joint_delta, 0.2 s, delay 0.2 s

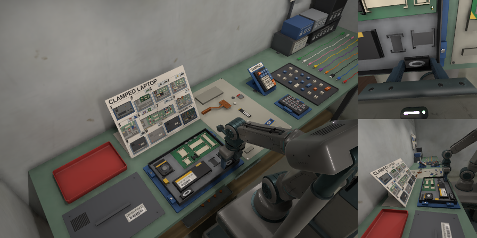R joints 18 -24 30 142 13 59 0, 271 82 42, 0 0 -100, 5 -100 0, 61. Torso joints 322. Base. Camera -131 597 986, 58 -37 -73, -56 -83 -2

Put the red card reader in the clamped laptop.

R512504458448475554471500 B500500500
